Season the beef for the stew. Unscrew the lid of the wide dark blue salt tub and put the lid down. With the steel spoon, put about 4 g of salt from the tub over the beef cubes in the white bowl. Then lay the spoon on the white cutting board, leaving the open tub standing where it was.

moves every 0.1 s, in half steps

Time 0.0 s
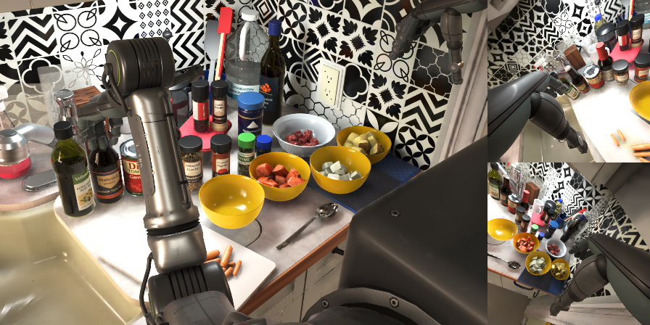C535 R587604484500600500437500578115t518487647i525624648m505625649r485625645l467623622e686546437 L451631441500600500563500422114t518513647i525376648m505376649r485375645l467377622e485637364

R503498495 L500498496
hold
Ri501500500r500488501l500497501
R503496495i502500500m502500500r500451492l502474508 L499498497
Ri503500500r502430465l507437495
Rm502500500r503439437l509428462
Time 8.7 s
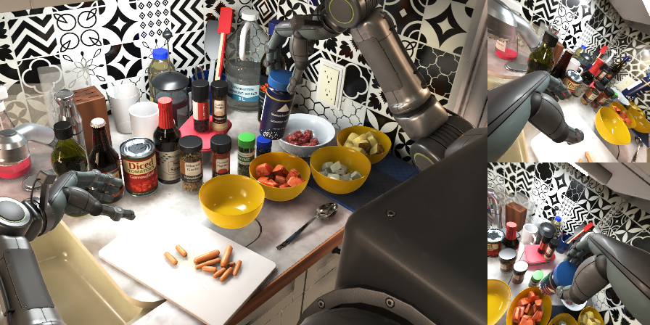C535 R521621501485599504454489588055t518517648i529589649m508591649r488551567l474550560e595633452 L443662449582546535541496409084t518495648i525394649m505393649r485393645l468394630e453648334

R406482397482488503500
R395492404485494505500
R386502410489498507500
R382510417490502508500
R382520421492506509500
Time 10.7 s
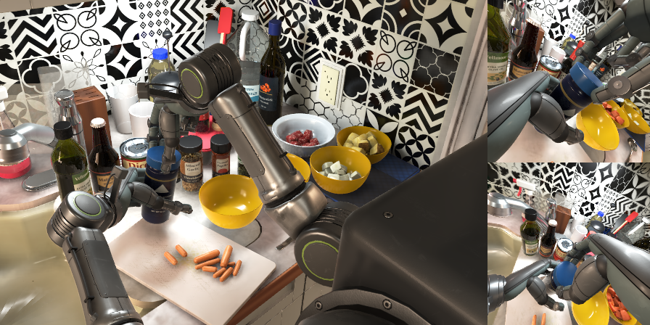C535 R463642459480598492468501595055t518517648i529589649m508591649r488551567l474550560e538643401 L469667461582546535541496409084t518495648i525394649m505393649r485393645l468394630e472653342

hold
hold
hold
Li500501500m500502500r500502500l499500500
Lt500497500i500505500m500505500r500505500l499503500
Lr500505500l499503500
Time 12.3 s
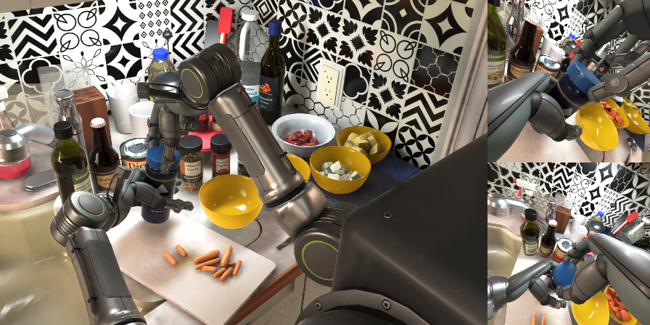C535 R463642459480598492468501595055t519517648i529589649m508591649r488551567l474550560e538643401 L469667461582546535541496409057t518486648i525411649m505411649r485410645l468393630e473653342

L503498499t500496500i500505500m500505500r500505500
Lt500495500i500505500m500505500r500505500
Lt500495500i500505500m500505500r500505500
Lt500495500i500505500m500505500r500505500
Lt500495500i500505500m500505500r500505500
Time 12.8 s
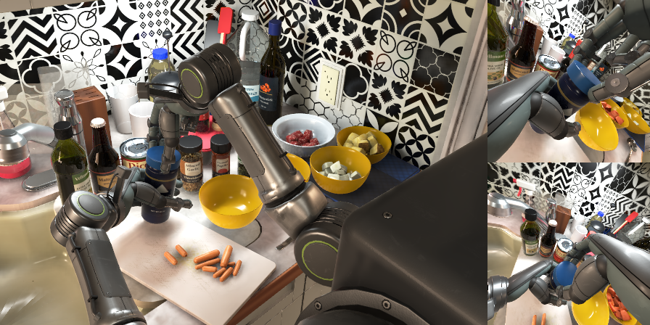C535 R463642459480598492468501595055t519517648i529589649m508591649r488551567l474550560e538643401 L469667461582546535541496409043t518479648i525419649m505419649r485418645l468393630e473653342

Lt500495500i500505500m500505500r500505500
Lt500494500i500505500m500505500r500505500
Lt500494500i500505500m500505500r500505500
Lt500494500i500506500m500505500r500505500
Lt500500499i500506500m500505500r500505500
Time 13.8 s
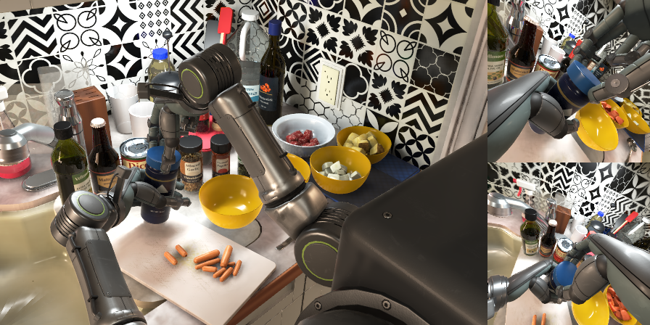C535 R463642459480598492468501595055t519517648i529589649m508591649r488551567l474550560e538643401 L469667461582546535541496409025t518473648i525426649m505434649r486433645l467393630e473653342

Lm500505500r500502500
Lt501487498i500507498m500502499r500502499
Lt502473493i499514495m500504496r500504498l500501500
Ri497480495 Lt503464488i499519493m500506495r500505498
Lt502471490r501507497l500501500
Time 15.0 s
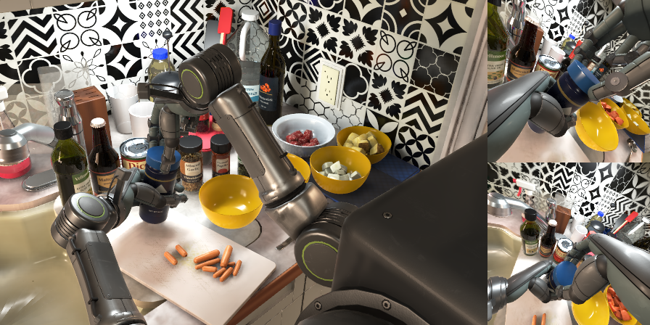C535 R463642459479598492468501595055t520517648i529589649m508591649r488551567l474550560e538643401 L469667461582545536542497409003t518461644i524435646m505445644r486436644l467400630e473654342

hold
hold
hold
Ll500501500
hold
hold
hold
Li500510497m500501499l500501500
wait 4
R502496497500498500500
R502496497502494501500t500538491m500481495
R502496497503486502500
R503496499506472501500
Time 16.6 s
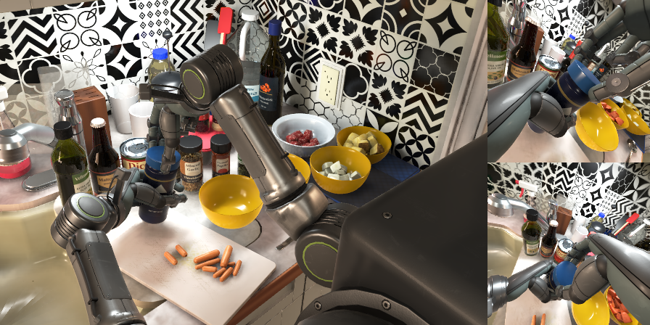C535 R463642459479597492465500594055t520517648i528589649m508591649r488551567l474550560e539643401 L469667461582545536542497409003t518461644i525435646m505446643r486436644l467402630e473654342

R503496499510454504500
R503496499513436506500 L504498498497504501500
R503498499516420508500 L504498498497506501500t503478493m501501499r500507497l500501500
R503496499519410507500
R503496499519406507500t498539490 L504496498500506500500
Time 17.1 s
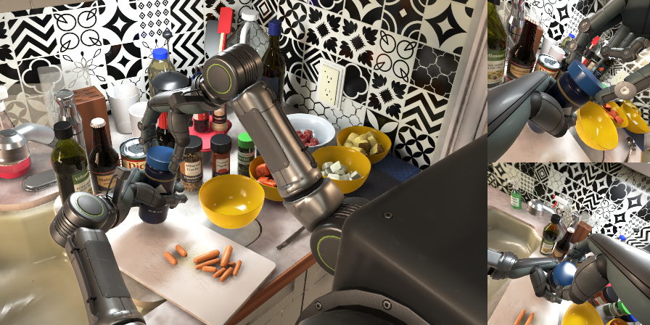C535 R463642459480598492428491569055t519517648i529589649m508591649r488551567l474550560e546646408 L469668461582545534540496409003t519461644i525435646m506446643r485437643l467403630e473653342

R503496499520404510500 Lt502477493m500498502r501505498l501501500
R503496499520404510500 L502496497500504500500
R504496500520404510500 L502496497499504502500
R504498500518404509500
R504498500518404509500 L502496497501504503500
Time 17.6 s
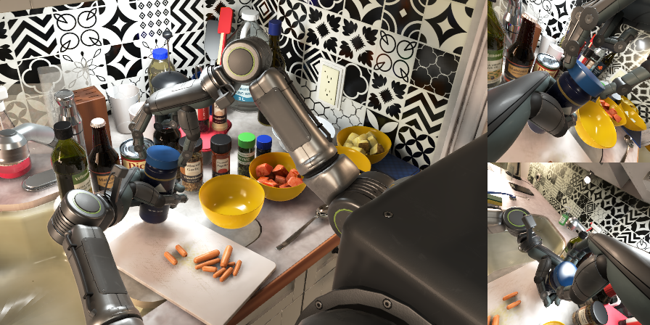C535 R463642459480598493402481511055t518517648i529588649m508591649r488551567l474550560e555644423 L469668461583545532538495408004t519461645i525434646m506444645r486437643l468404630e471652343

R504498500518404509500
R502496501518404509500 L502496497502504501500
R502496501519404507500
R502496501519404507500t502539490 L503496495501504503500
R502496501519406507500
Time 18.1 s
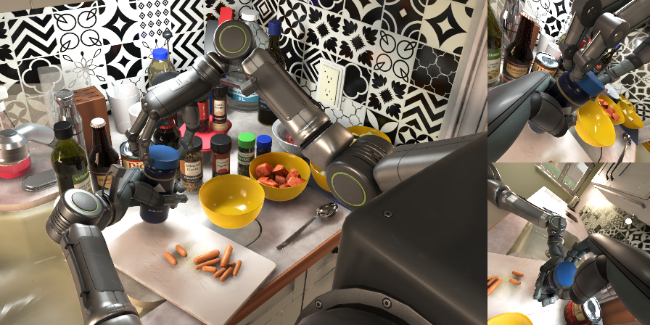C535 R464642459479598492417478449055t518517648i529588649m508591649r488551567l474550560e555633435 L470668461585544529536494407004t519461644i525434646m506444645r486436643l468404630e470651344

R502496501519406507500
R502496501521406508500 L503496495502502504500
R502496501520408505500 L503496495502504504500
R501496498520416505500
R501496498517430503500
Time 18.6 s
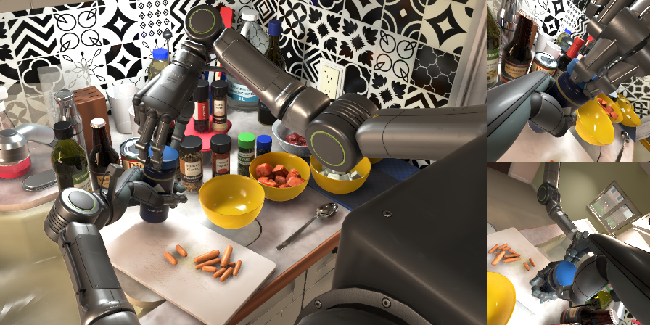C535 R464641459479597491462483409055t520517648i529589649m508591649r488551567l474550560e545616440 L469667461586544528533494406004t519461644i525434646m506444645r486436643l468404630e469650344

R501496498514444504500
R501496498511464502500 L505496496500500504500
Lt501478493r501507497l500501500
hold
L505498496
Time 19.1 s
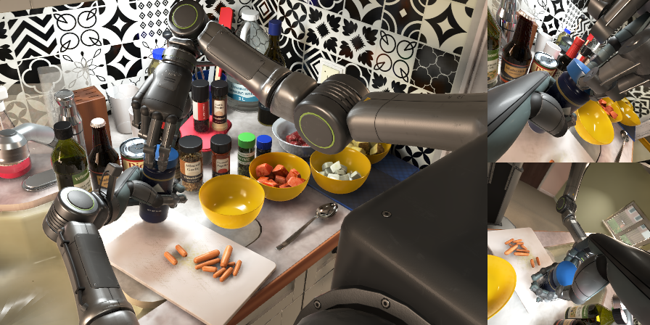C535 R464641459479597490482486403055t520517648i529589649m508591649r488551567l474550560e539608441 L469667460586544527533494406004t519461644i525434646m506444645r486436643l468405630e469650344

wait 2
Rt499520497i498490498m500490498
Rt500499500i500499500m500499500
Ri500501500m500501500
hold
Rt499500500i499500500m500501500
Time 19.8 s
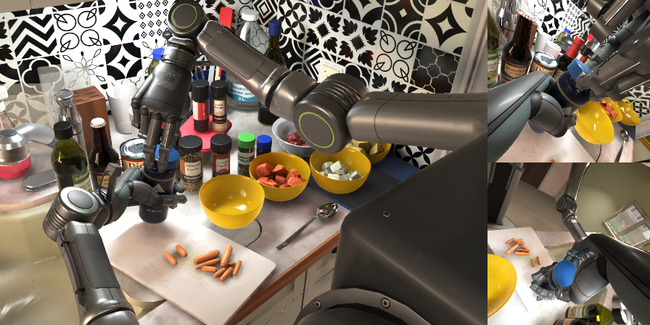C535 R464641459479597491482487403060t521515648i530592649m508593650r488551567l474550560e539607440 L469667460586544527533494406004t519461644i525434646m506444645r486436643l468405630e469650344

Ri499500500
Rt499496500i499504500m500504500r500500501l500500501
Rt498494499i499508500m500507499r500500504l500499502
Rt498492500i499513500m499510500r500500505l501497506
Rm499508500r500498504l501498504
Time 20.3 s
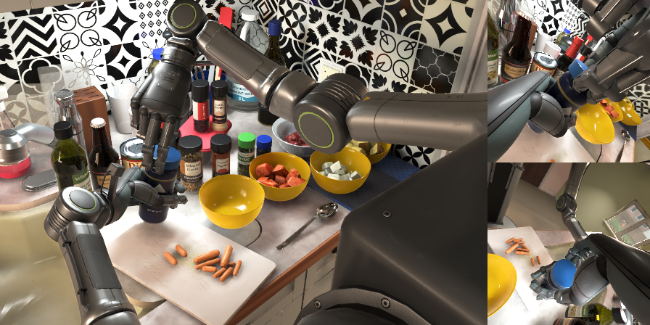C535 R463641459479597492481488402077t519508648i528603649m508602649r488551571l474548564e539607440 L470667460585545527533494406004t518461644i525434646m506444645r486436643l468405630e470650344

Rt499497500i500505500r501496505l501498506
Rr500497506l501499505
Ri500499500l501499505
Rl500500502
R504498498498504499500r500500502l500500501
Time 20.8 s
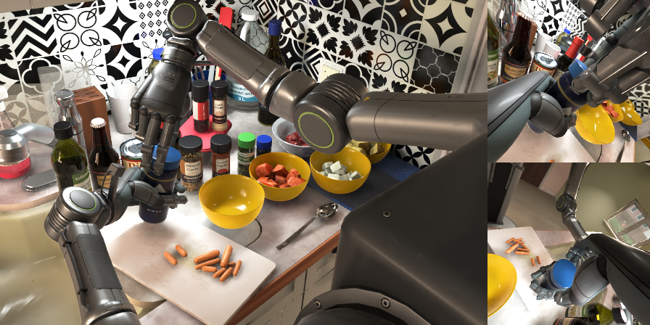C535 R463641459479598492481488402081t518506648i528605649m507605649r488548577l474546570e539607440 L470667460585545527533494406004t518461644i525434646m506444645r486436643l468405630e470651344

R504498498498510499500
R504498498494526499500
R502498497490544496500 L501498498502498501500t503478494r500506497l500501500
R502498497487566494500
R504498498483586494500
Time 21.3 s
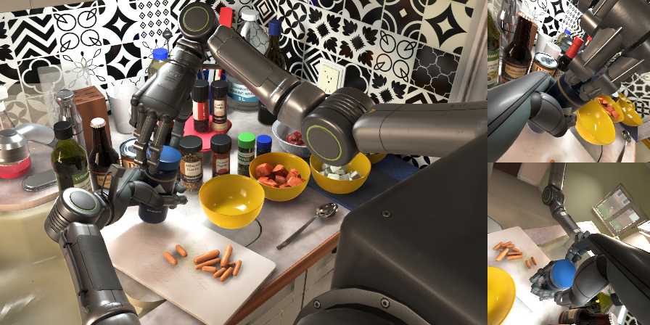C535 R463641459480598492458484411081t518506648i528605649m507605649r488547579l474546571e543613440 L470668460585545528534495406004t518461645i525434646m506444645r485437642l467405630e470651344

R505498496478600493500 L501496498500496500500t503472490i499515495m500503500r500500501l500501500
R505498496476610492500
R503496495475616491500 L503496499502496501500
R502496497475618491500 L503496499502496501500
R500496496475618494500 L501496498502496501500
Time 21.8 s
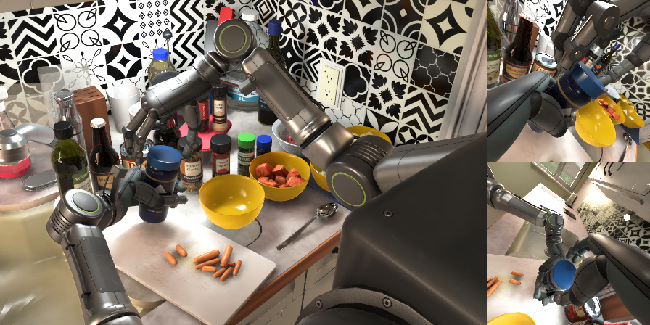C535 R464641459481598492408479465081t518506648i528605649m507605649r488547579l474546571e555633435 L470667461584545530536495407002t517460644i526435647m506446645r485434644l467406630e471652343

R500496496475618494500
R502496497476618492500 L499496497501496503500
R502496497475620491500 L501498498
R501496498476620490500 L501498498502496501500
R501496498478620491500 L501498498500496500500
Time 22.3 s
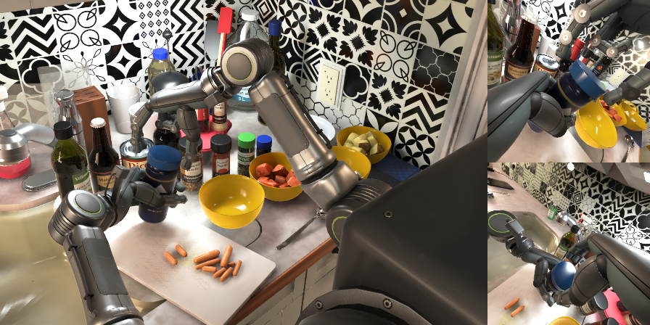C535 R464641459480597491411486544081t518506648i528605649m507605649r488547579l474546571e554645419 L469667461583545533538496408002t517460644i526435647m506446645r485434644l467406630e472652343

R499496497478616491500 L501498498500496500500
R500496496479610489500 L501496498500496500500
R502498497480598490500 L501496498502496501500
R502498497485582490500
R502498497491560492500
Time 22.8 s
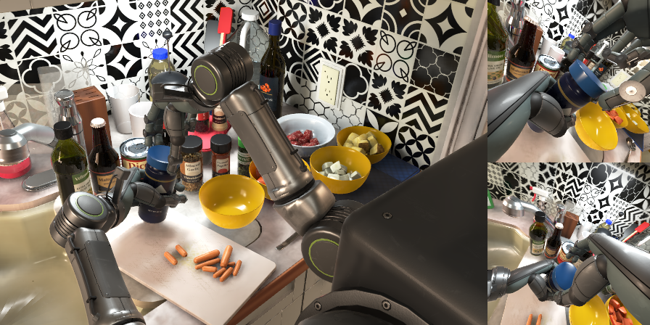C535 R464641459478597491458499591081t518506648i528605649m507605649r488547579l474546571e542644404 L469667461582545535541497409002t517460644i526435647m506446645r485434644l467406630e473653342

hold
R502498497498516496500
hold
hold
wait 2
Rt500504500i500496500m500497500 L501498498
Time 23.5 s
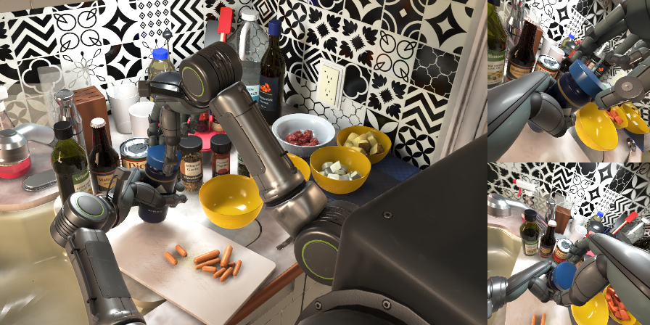C535 R464641459479598492468501595081t518506648i528605649m507605649r488547579l474546571e538643402 L469667461582545535541497409002t517460644i526435647m506446645r485434644l467406630e473653342

Rt500506500i500495500m500495500 L501498498498498499500
Ri500495500 L500498500
Rt500505500i500495500m500495500 L500496500
Rt500505500i500495500m500495500 L499496502
Ri500495500m500495500 L499496502498500499500
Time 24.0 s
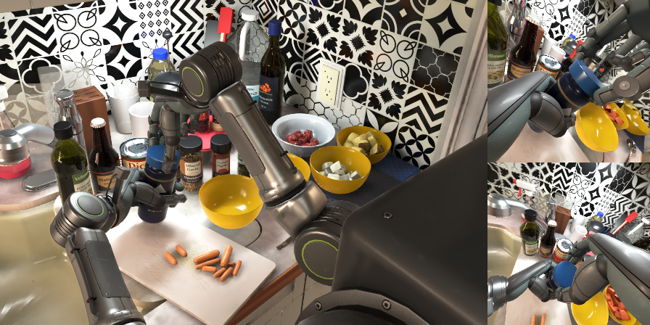C535 R464641459480598492468501595065t518514648i528596649m507597649r488547579l474546571e538643402 L469667461582545535541496409002t517460644i526435647m506446645r485434644l467406630e473653342

Rt500504500i500495500m500495499
Rt500504500i500495500m500494499
R502498497502496501500t500504500i501500500m500499500
R502498497502492501500t500506500i500497500m500497500r500500499
R502498497504480500500t501521497i499490499m500490498r500501497l501501497 L503496499497502501500
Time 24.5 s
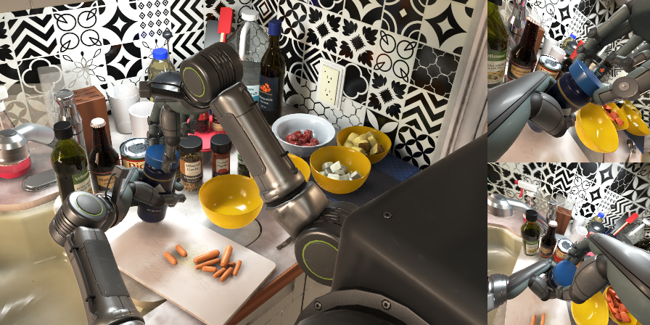C535 R464641459479598492466501594059t519517648i529594649m507595649r488547578l474546571e539643402 L469667462582544535542495409002t517460644i526435646m506446645r485434644l467406630e472653342

R501498498508464503500t502533492i498483497m500483495r500500496 L504496498497504501500
R503498499511444505500t502536491i498481497m500481495l501501497 L504496498497506501500
R503498499515428507500t502537490i498479496m500479494r500500497l501501497 L502498497497508501500
R504496500516418508500r500500497 L504498498497510501500
R503496499518412509500r500500497l500500497 L504498498497512501500
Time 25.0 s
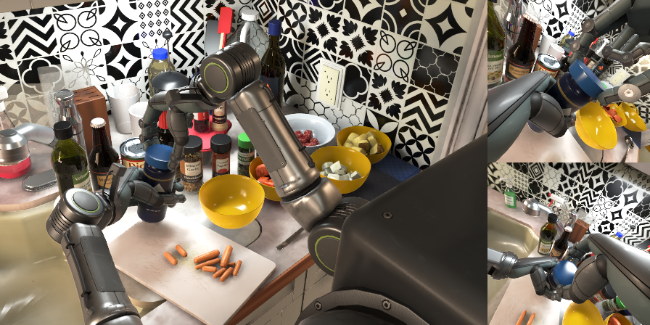C535 R464641459480598492432492573056t518519648i528592649m507593649r488548573l475548566e545645407 L469667461584545531537494408002t517460644i526435646m506446645r485434644l467406630e471652343

R504496498518408509500r500501497l500500497 L505496496498512499500
R502496497518406509500 L503496495498512499500
R502496497518406509500r500501497l500501497 L503496495497510501500
R504496498518406509500 L503496495497512501500
R503496499517406511500r500501497l500501498 L502496497497512501500
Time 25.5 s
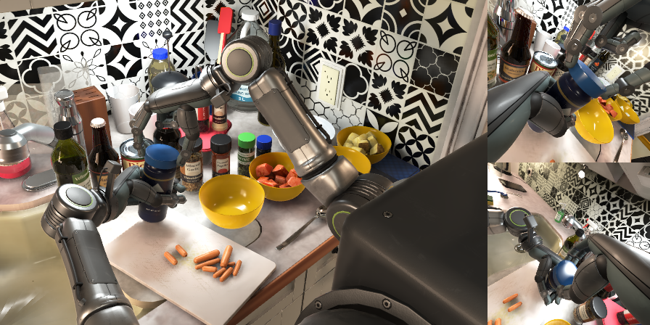C535 R464641459481598492403482519056t518519648i528592649m507593649r489549569l474549562e554644422 L469667460587544524530492405002t517460644i526435646m506446645r485434644l467406630e468649346

R503496499517406511500 L502496497497512501500
R501498498518406509500 L502498497497512501500
R501496498518408509500t503538490r499502499l500501499 L503496495497512501500
R502496497518408509500 L503496495497512501500t505472491r500504498l500501500
R502496497518408509500 L501496494496512502500
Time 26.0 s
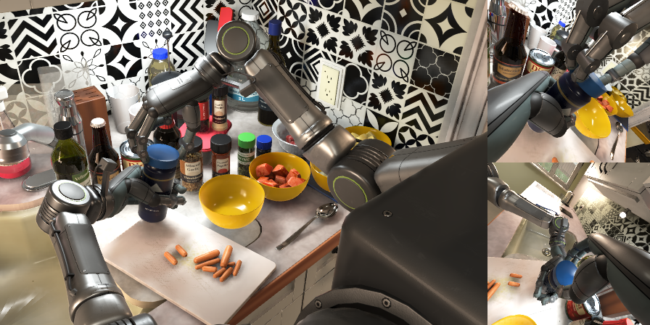C535 R464641459480598492410479463056t519519648i528591649m507593649r488551567l474550560e555635434 L470667460588543517523491403002t517460644i526435646m506446645r485434644l467406630e465645348

R502496497518408509500 L503496495496510502500
R502494497519408507500 L503496495496510502500
R502492497517416506500 L503498495497510501500
R502488497515428507500 L503500495497510501500
R504482498511446505500 L500502496
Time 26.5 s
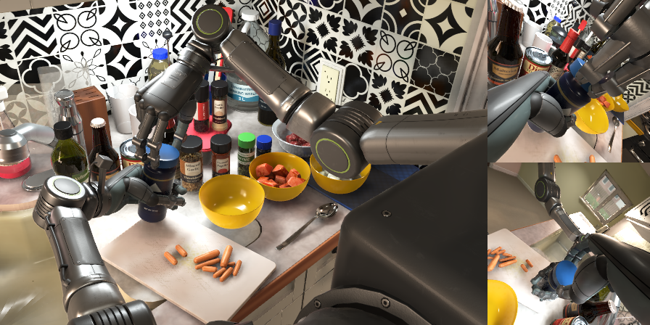C535 R464640459479597492451482415056t519519648i529591649m508593649r488551567l474550560e547620440 L470667459590543510516489402003t517461645i526435646m506446645r485434644l467407630e463642351

R507478497508466503500 L500506496496506502500
R513474499504488500500 L499508494498504503500
R519474500501508498500 L497510493
R528476501499526497500 L486506492
R534482502499540497500 L471502489
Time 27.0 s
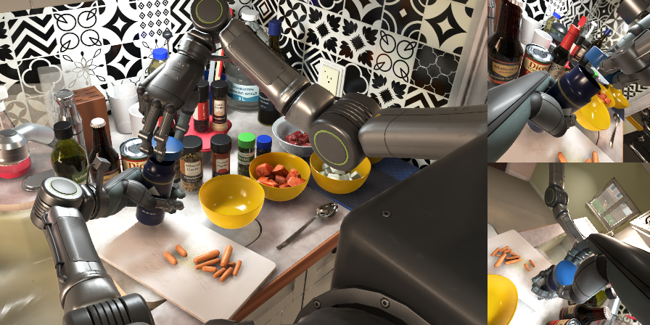C535 R467636460479598493453484413056t519519648i529591649m508593649r488551567l474550560e546616441 L468669458590544508514488402003t517461645i526435646m506446645r485435643l467407630e461640352

R533492504499550497500 L456496484502494501500
R528500504499556494500 L443488478502490501500
R520512505499560494500 L433480472503480502500
R510520506499560494500 L427474469505472503500
R500532507499560494500 L427470469508468503500
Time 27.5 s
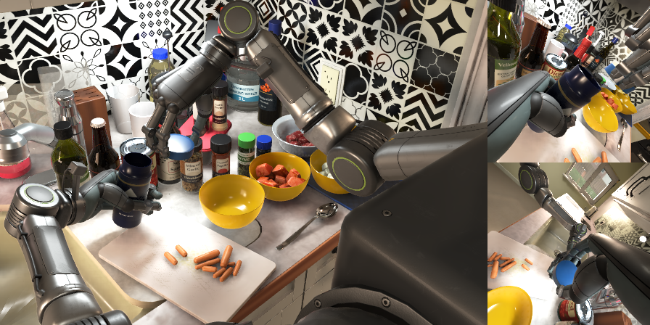C535 R471638461482598500424486437056t519519648i529591649m508593649r488551567l474550560e555628439 L456667455588545518525490404003t517461645i526435646m506446645r485435643l467407630e457642347

R490542508500560493500 L434470470508466503500
R483550508500560493500 L447472476508470503500
R478558510500560493500 L461478480506476501500
R474562507500560493500 L475484487504484500500
R471566505500560493500
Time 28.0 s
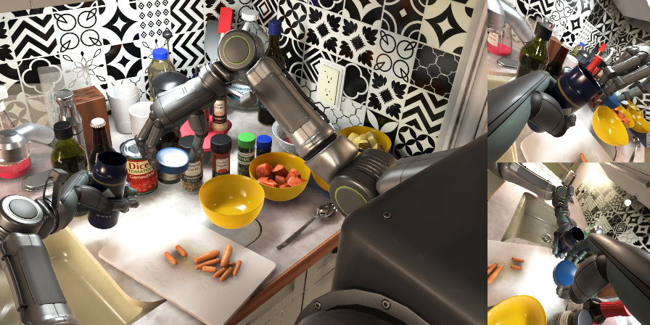C535 R467648464488599505404490472056t519519648i529591649m508593649r488551567l474550560e556638431 L447663452583545534541495409003t517461645i526435646m506446645r485435643l467407630e456649336

R467568503498560492500
R467566500497560493500
R469566497496560495500
R474562493496560495500
R478558491496560495500
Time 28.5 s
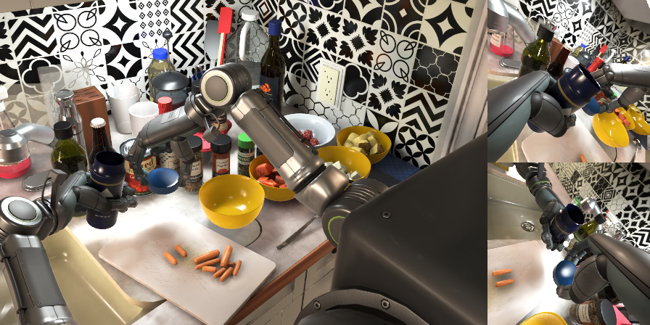C535 R461661464495600505401495512056t519519648i529591649m508593649r488551567l474550560e552644419 L446663452582544535542495409003t517461645i526435646m506446645r485435643l467407630e456649336

R480556487494558494500
R485554486493556496500
R489554484493552496500 L503496499499500502500
R495556485495544497500
R497556486497534498500
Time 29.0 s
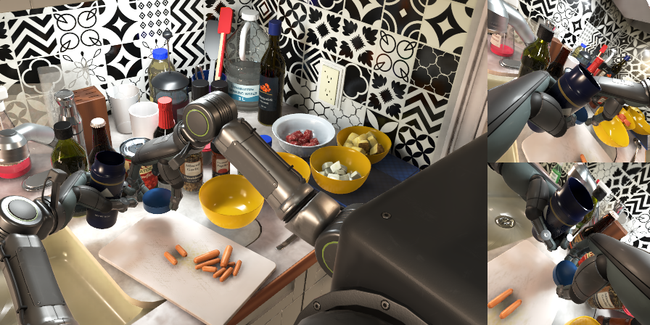C535 R459672462499600501411499546056t519519648i529591649m508593649r488551567l474550560e548648407 L446663452582545535542495409003t517461645i526435646m506446645r485435643l467407630e456649336

R499556490497522498500m499481496
R501554494498512499500
R501542498
R503530499
R503516499
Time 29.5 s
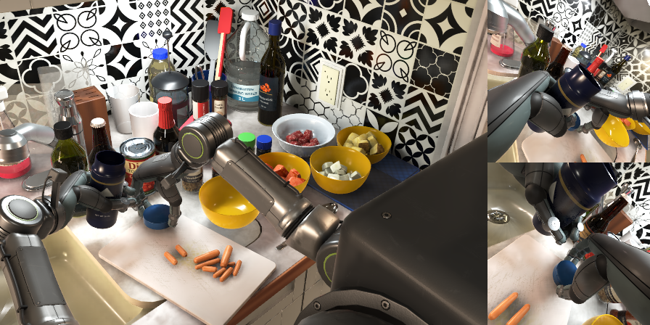C535 R459681461500600500415500552056t519519648i528591649m507593650r488551567l474550560e548651402 L446663452582545535542494409003t517461645i526435646m506446645r485435643l467407630e456649336

hold
hold
hold
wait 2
R503500499 L504498498
hold
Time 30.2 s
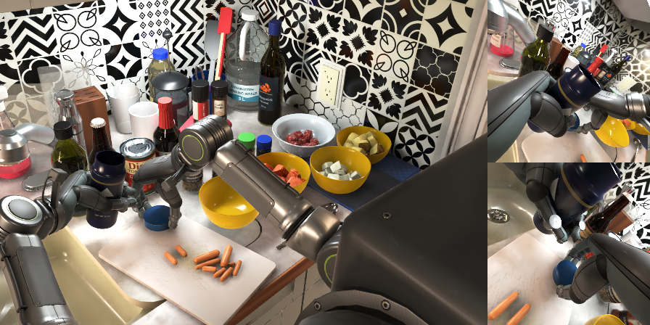C535 R459682461500600500415500552056t519519648i528591649m507593649r488551567l474550560e549651402 L446663452582545535542495409003t517461645i526435646m506446645r485435643l467407630e456649336

hold
L503498499
R503500499
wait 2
Rt501529494i498486498m500486497
Rt500510499i499495500m500495499
Rt500499500i500501500m500500501
Rm500501500
Ri500501500
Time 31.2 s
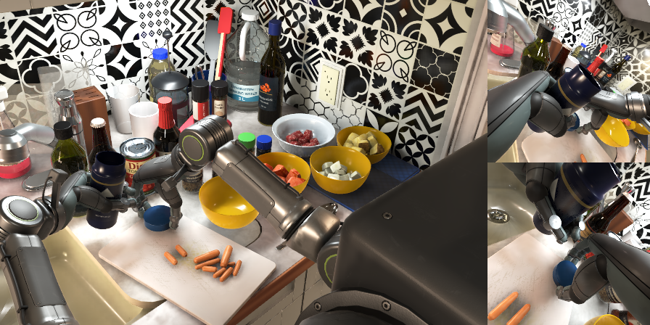C535 R459682461500600500415500552060t519516648i528593649m507594650r488551567l474550560e549651402 L446663452582545535542494409003t517461645i526435646m506446645r485435643l467407630e456649336

Rt500500499m500501500
Rt500498500i500503500m500503500
Rt500493500i500507500m500507500r500499502l501498502
Rt500491500i500510500m500509499r501496504l500499504
Ri500506500m501505499r500498507l501498507
Rt499498500i500502500m501501500r500499504l501498506
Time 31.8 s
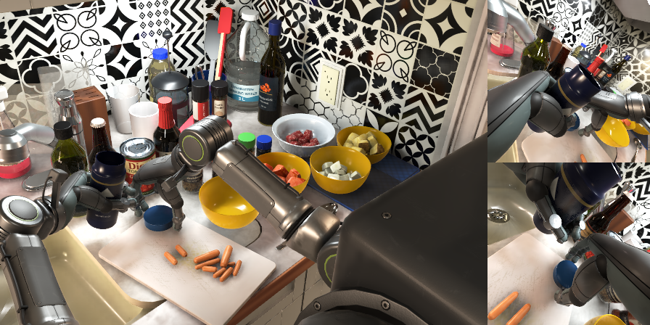C535 R459682461500600500415500552078t518508648i528603649m507603649r488548572l474548566e549651402 L446663452582545535542494409003t517461645i526435646m506446645r485435643l467407630e456649336

Ri500499500r500500503l500500504
Rt500502500m500499500r500500502l500500502
Rr500500502l500500502
R503496499t500501500r500500502
R503488499r500500502
R504476498r500500503l501500501
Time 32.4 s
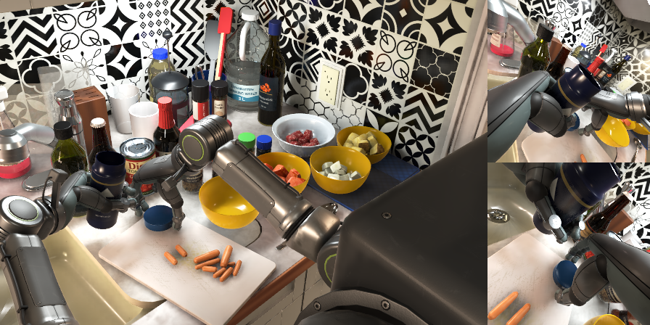C535 R459682461500600500415500552075t518509648i528602649m508602649r488548576l474547570e549651402 L446663452582545535542494409003t517461645i526435646m506446645r485435643l467407630e456649336

R506456499
R508440498r500500502l501499501
R512428500
R515426502
R515432502
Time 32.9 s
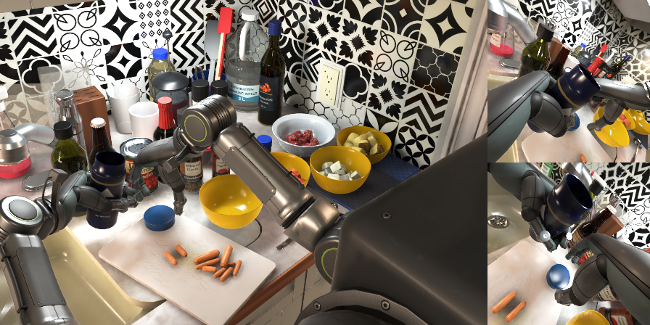C535 R460671461500600500415500552075t518509648i528602649m508602649r488548578l475546571e548649404 L446663452582545535542495409003t517461645i526435646m506446645r485435643l467407630e456649336

R515444502
R512464500
R507480500
hold
hold
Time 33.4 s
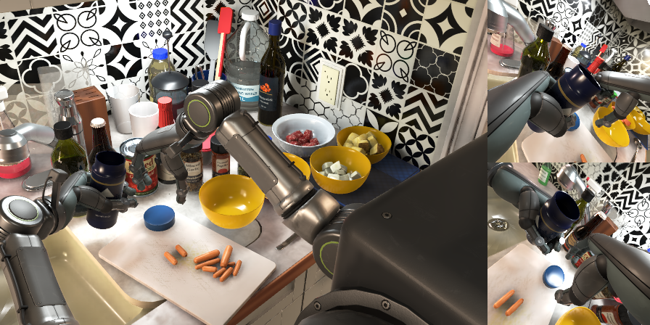C535 R461665462500600500415500552075t518509648i528602649m508602649r488548578l475546571e547648406 L446663452582545535542494409003t517461645i526435646m506446645r485435643l467407630e456649336

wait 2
Ri500501500m500499500
Rt500495501i498507501m499487497
Rt500487501i494514501m498461475
Rt500481500i493515500m499454453
Rt500483498i493515497m501467447
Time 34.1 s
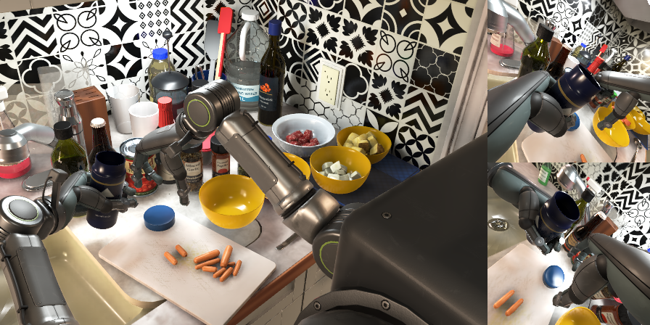C535 R461665462500600500415500552075t518497649i523616650m506564625r488548578l475546571e547648406 L446663452582545535542495409003t517461645i526435646m506446645r485435643l467407630e456649336

Ri495509497
Ri497505498
Rm500499495
hold
Rm500500498
hold
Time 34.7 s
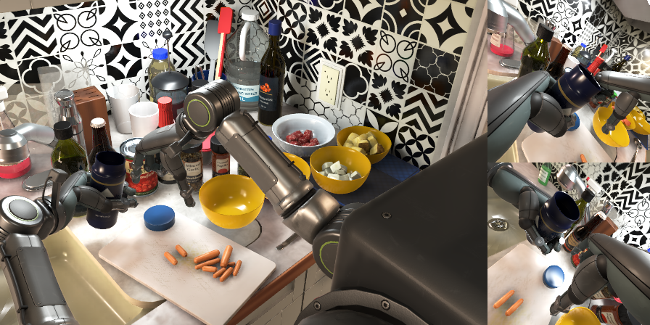C535 R461665462500600500415500552083t518487647i518624647m507552588r488548578l475546571e547648406 L446663452582545535542494409003t517461645i526435646m506446645r485435643l467407630e456649336

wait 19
R511496497500502500500t500506502i500492502 L508494503505502503500
R521496497t500510501i500489502 L514492508510504506500
R535494496498506499500t500513501i500487501 L523488517518506513500
R548494495498508499500t500511500i500489500 L531484522523508517500
R558494494497510498500t500509500i500490500 L539480529528510520500
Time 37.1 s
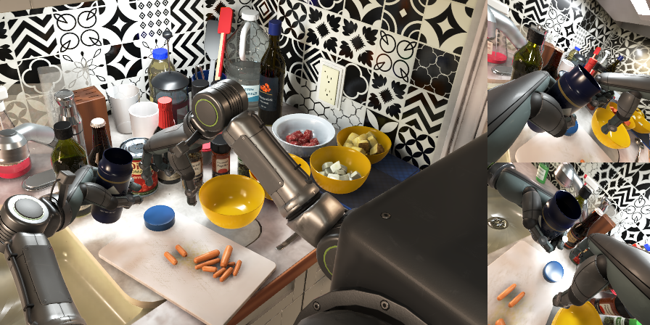C535 R466664461500600499416501555061t518502648i518608649m507552588r488548578l475546571e549649406 L449662454581547536539505408003t517461645i526435646m506446645r485435643l467407630e457649337

R566494492498510499500t500509500i500490498 L542480531531512522500
R569492491498508499500t500509498i499489492 L545478533535512524500
R570492490498508499500t500510492i500489486 L548476532535514524500
R568490488498508499500t500510487i501490483 L550474533535514524500
R570490487499508497500t501510483i502491488 L551472532535514524500
